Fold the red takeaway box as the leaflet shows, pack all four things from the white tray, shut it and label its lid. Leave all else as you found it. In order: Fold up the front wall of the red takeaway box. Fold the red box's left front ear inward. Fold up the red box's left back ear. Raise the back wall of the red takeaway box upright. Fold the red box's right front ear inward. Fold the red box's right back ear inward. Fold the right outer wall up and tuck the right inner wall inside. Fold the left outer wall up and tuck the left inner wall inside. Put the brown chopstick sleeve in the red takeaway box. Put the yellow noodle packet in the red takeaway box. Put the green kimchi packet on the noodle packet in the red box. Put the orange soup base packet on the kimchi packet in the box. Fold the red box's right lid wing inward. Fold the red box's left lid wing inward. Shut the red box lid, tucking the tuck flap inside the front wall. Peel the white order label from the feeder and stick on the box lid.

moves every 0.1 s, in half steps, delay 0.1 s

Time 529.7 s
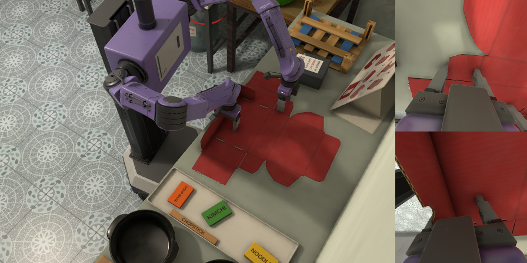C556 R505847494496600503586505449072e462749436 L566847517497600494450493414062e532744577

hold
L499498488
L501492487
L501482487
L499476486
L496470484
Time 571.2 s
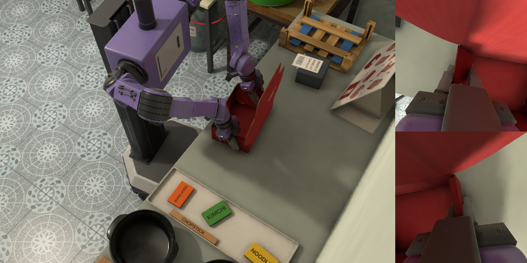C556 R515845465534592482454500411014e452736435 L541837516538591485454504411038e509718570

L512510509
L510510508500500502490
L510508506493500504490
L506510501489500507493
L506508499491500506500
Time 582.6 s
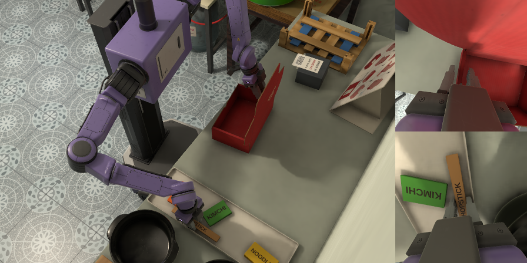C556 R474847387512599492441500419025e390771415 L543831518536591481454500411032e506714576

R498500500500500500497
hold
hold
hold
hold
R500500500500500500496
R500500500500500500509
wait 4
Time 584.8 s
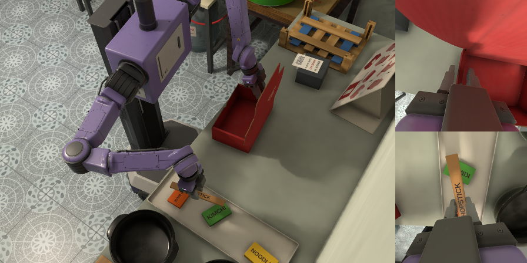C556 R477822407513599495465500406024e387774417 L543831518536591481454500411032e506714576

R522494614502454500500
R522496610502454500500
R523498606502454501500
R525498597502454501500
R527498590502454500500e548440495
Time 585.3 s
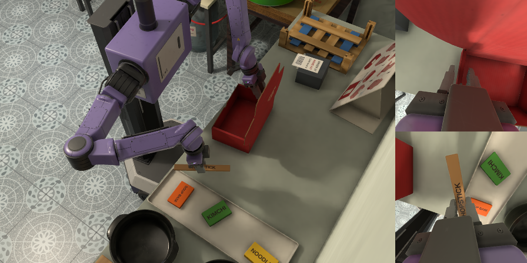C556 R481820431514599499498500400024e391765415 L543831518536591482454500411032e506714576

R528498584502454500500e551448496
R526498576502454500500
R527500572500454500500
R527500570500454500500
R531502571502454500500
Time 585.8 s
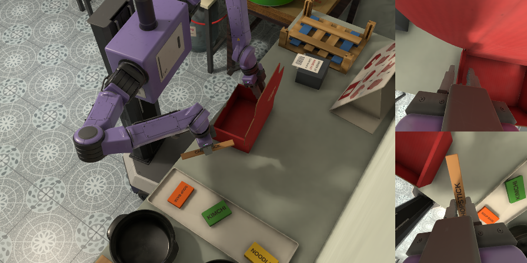C556 R487820448513599504532500405024e403753415 L543831518537591482454500411032e506714576

R533502572502454500500
R539502581502454500500
R546504590502454500500e595466519
R553506603501456498500e609470528
R558508610501460498500e617474536
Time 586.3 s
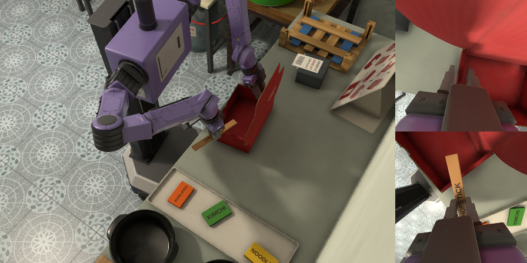C556 R494820465510599508562500422024e419743418 L543831518537591482454500411032e506714576

R562508615501460498500e622478546
R564508615502462500500e621488552
R564508616502462500500e618498559
R561508611502464500500e606506559
R543506578502474500500
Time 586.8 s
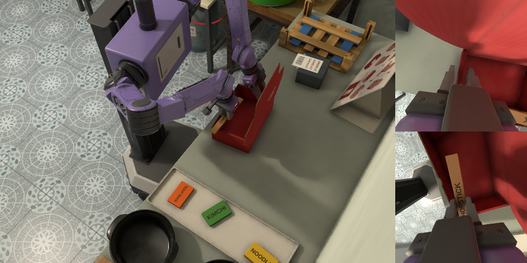C556 R507822489507599511583500444024e445739429 L543831518536591482454500411032e506714576

R522504542
hold
hold
hold
R500520500
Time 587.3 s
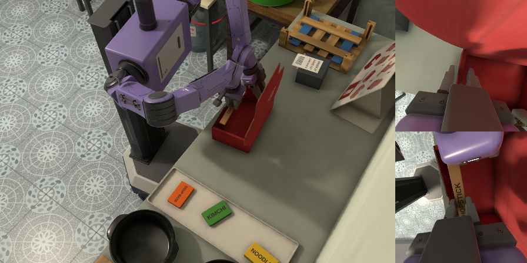C556 R512822499506599512588500453024e454740435 L543831518536591481454500411032e506714576

R500544498
R500574498
R501590496e529540501
R501590498e529544499
R500578498500500498500e522540499
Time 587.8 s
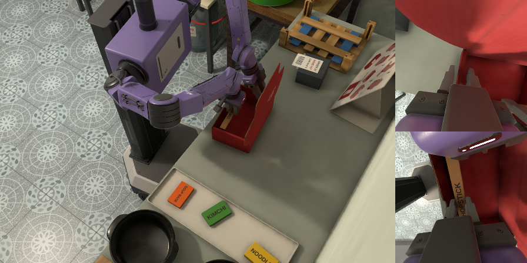C556 R512833498506599512588501453024e458744435 L543831518536591481454500411032e506714576

R500558500
R500544500
R500526500
hold
hold
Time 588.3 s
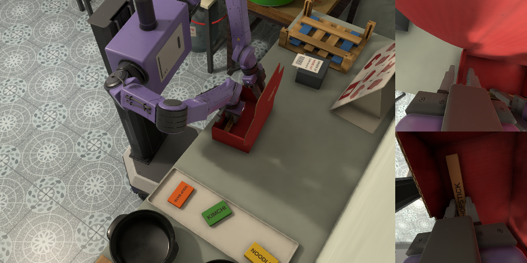C556 R512846498507599512588500453024e462750435 L543831518536591481454500411032e506714576

hold
R498500500500500500510
R500498500500500500507
R500498500
hold
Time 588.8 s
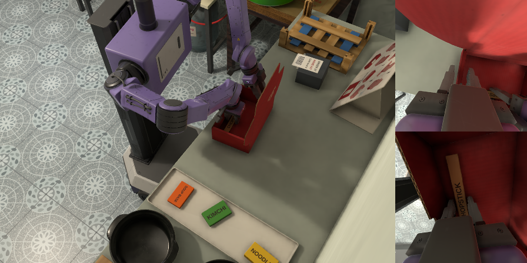C556 R512846498507599512588500453031e462750435 L543831518536591481454500411032e506714576

R500492500
R503454497
R505412497e472460492
R506386492500502500500e461452491
R503386485500504500500e456454488
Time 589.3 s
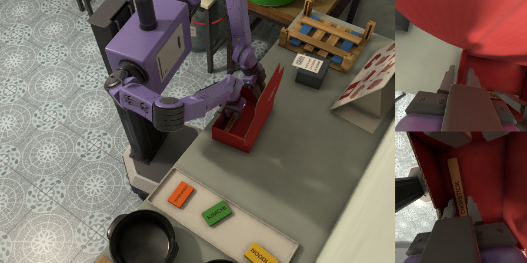C556 R513837498507599512588499453031e460747435 L543831518536591481454500411032e506714576

R496412466501510498500
R487438444501518496510
R475468411501526494500
R468482388502534491522e397504446
R463490375502538491500e384520441
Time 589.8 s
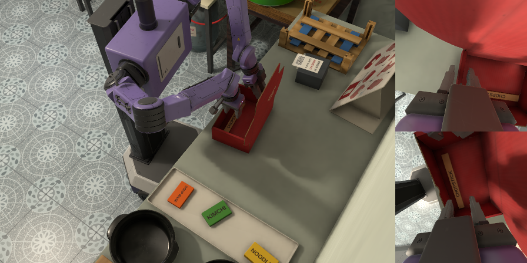C556 R511821486512599512582497443053e447739429 L543831518536591481454500411032e506714576

R460492372502542489515e379530446
R461494378500542490500e381534456
R463496385502544489514
R466498399502546489500
R469500413502546489500
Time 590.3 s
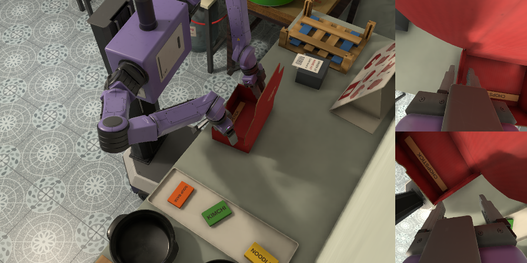C556 R503820460523597509560493420083e421746417 L543831518536591481454500411032e506714576

R473500426500546490500
R474500434500546490500
R475500436500546490500
R479500435501546487500
R482500430501546487500
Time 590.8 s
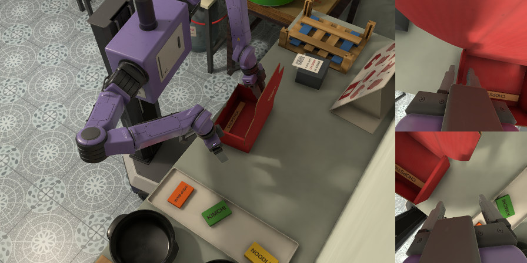C556 R497819444533594500528490405083e403755415 L543831518536591481454500411032e506714576

R489498425501546487500
R498496412502546489500
R508494402502546489500
R521492388502544489500
R531492378502544489500
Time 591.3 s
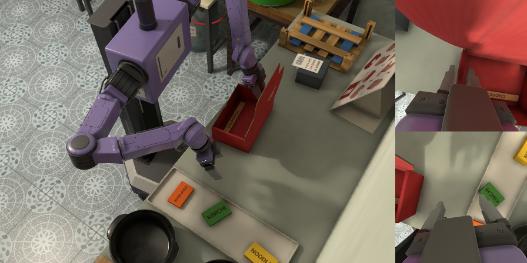C556 R497819425540591489493491401083e393764415 L543831518536591481454500411032e506714576

R540490372500540490500e530478495
R544490371500540490500
R546488370500538490500
R546488370500538490500
R546486370500536490500
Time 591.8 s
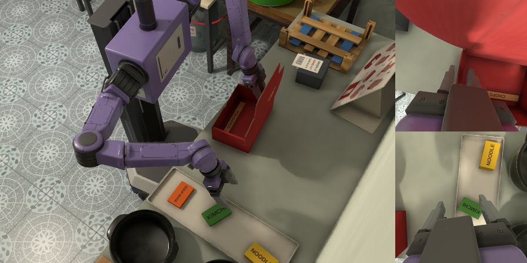C556 R506817397541589478462494408083e399760414 L543831518536591481454500411032e506714576

R546488370499536488500
R546488372501536487500
R543492377500536490500
R538504399500530492500
R530522425499522494500
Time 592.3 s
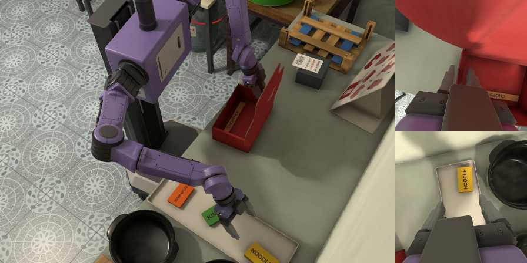C556 R516815369539586468438499421083e414753414 L543831518537591481454500411032e506714576

R519536457499512494500e536518498
R509538477499506496500
R504530493
R501520498
hold
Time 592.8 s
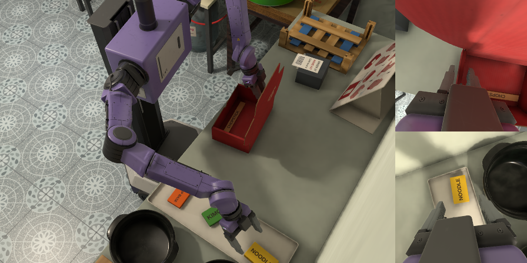C556 R519822361539585464432500427083e423755415 L543831518536591481454500411032e506714576

hold
hold
hold
R509512496500500500497
R518524488
R532540478500500500497
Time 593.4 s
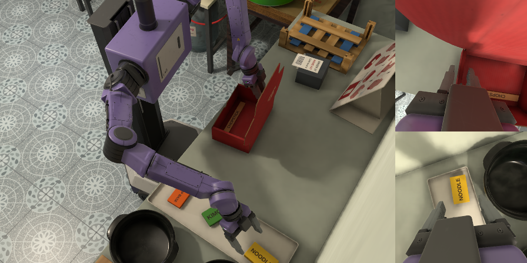C556 R519823361539585464432500426080e424755415 L543831518536591481454500411032e506714576

R539550472
R539556472500498500497
R534554478
R523548484498500500497
R512544491
